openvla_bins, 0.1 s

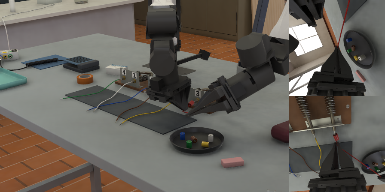R 104 26 1260, 17 90 40, 71 17 -68, 5. L 106 41 1102, -86 49 -10, 50 87 0, 1. Camera 1293, -4 -94 -33

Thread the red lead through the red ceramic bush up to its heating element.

128 128 128 128 128 128 17 128 128 128 128 128 128 0
